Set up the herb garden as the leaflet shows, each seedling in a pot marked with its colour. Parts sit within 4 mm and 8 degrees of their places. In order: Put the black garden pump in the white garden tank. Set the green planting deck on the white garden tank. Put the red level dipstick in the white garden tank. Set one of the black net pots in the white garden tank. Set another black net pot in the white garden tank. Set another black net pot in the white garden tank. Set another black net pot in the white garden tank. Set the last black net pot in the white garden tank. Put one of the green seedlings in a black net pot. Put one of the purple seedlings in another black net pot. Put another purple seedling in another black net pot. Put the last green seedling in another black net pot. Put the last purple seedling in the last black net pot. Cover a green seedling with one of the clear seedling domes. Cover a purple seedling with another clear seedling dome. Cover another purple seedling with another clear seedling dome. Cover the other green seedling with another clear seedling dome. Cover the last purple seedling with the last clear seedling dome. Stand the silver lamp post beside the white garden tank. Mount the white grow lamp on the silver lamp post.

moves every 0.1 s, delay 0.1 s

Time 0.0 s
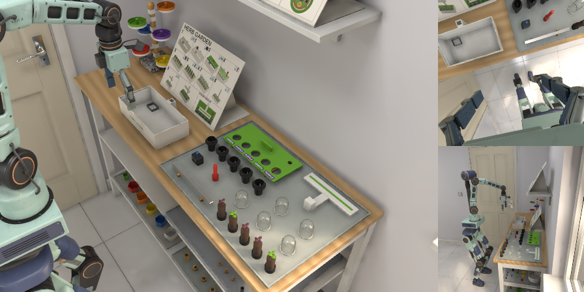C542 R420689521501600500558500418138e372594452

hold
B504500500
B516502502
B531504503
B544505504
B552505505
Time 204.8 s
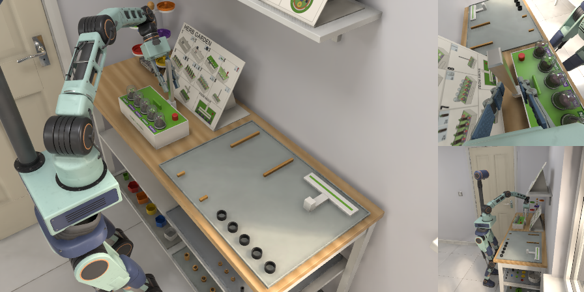C542 R449727595537579451420500440040e404647548

hold
hold
hold
hold
hold
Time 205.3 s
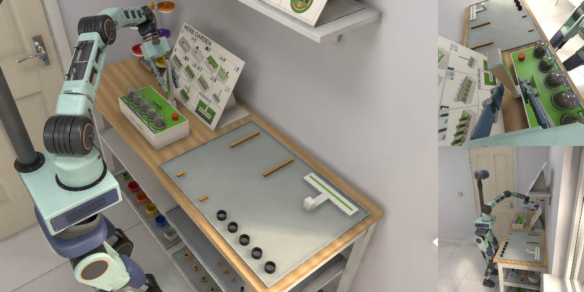C542 R449726595537579451420500440040e404647548

hold
hold
hold
hold
R500488500503500502500
R501474499506500504500
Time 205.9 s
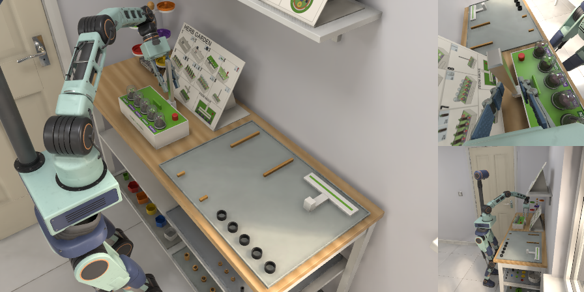C542 R449726595537579451420500440040e404645547

R501459498508501506500
R501451499510501508500
R501447499511500508500
R502447497511500508500
R509456490509500507500
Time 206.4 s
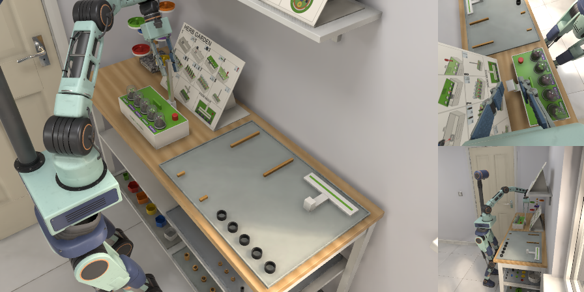C542 R450698594525591468420501440040e408624533

R519468481506500505500
R529486470503501504500
R535502464502501502500
R538511461501500501500
R537513461501500501503
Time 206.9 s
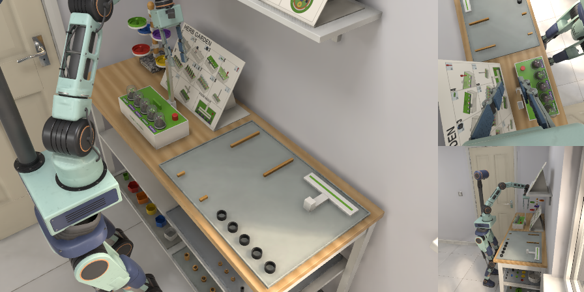C542 R466693578519595475420500441040e414612519

R536514461
R537514461501500500500
R537514462501500500500
R537515461501500501500
R536516462501500501500
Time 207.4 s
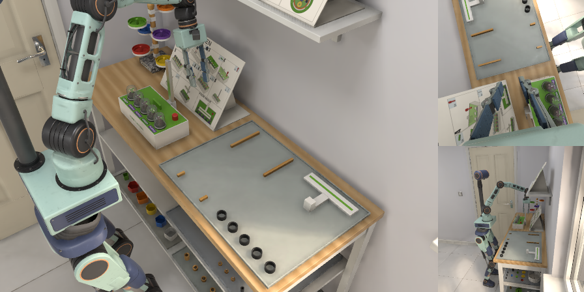C542 R484700559518596476420500441043e420608510

R536516462501500501503
R536516462501500500503
R536516462502500500500
R535516462
R536517461501500501500
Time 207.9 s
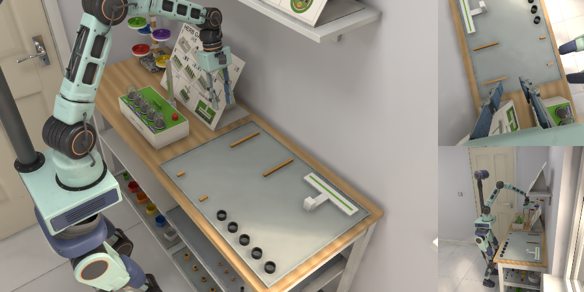C542 R506710536516596479420500441046e429608504

R536517462501500501500
R537517463
R536516463501500500500
R536517462502500500500
R536517462502500500500
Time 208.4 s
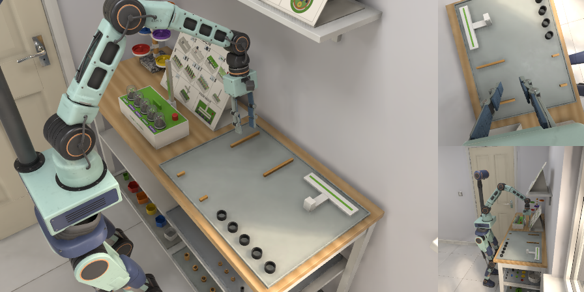C542 R526719515514597481419500441046e443614500

R536517462501499501500
R536517463501499501500
R537518461501500500500
R536518462501500500500
R536517462501500500500
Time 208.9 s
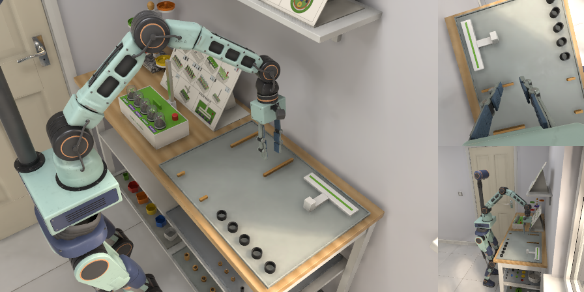C542 R545728496512598483420499440046e460625493

R536517463502500500500
R536517463
R535517463501500500500
R532516466501500500500
R525512473
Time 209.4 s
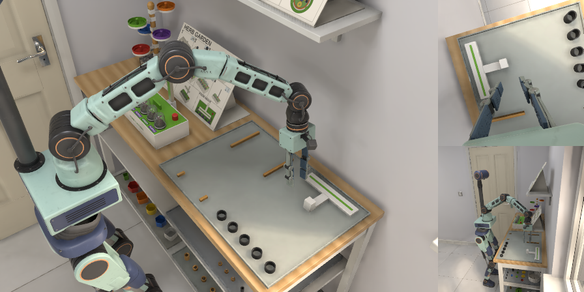C542 R565737476510598485420499441046e476643481

R517508483501499499500
R509503493
R503501497
hold
hold
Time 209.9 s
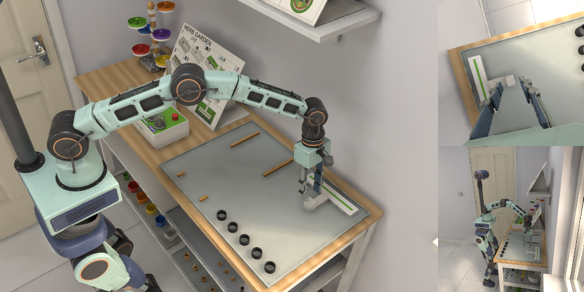C542 R571740469510599487420500440046e479649477

R502511500
R504522500
R503527500
R501525500
R500517500
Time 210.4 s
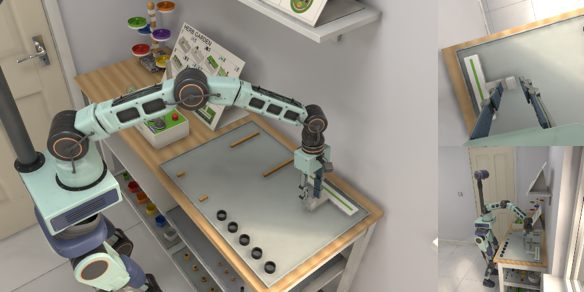C542 R572750469510599486420500440046e481655477

R500510500
R500503500
hold
hold
R500500500500500500460
